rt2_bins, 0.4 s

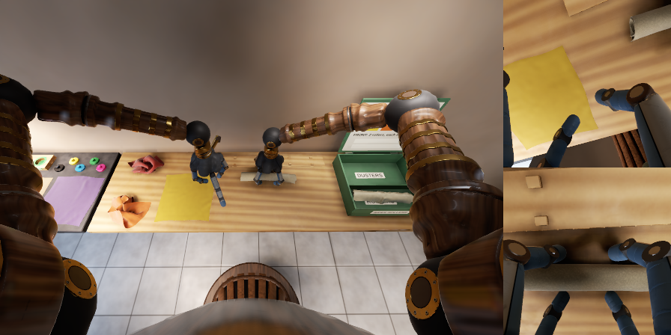R 624 -83 27, 0 0 -100, -74 -67 0, 88, tips 0 -54 179, 54 0 179, 0 54 179, -54 0 179. L 550 175 129, 0 0 -100, 42 -91 0, 39, tips 0 30 179, 143 0 160, 0 -30 178, -145 0 159. Base. Head 0 56. Camera 110 1 873, 55 0 -83, 0 -100 0

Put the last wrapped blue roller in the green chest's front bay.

0 128 128 127 128 128 128 153 128 131 128 125 128 128 128 124 128 132 128 128 128 128 128 128 128 128 203 128 128 128 128 128 128 128 128 128 128 128 128 128 128 128 128 128
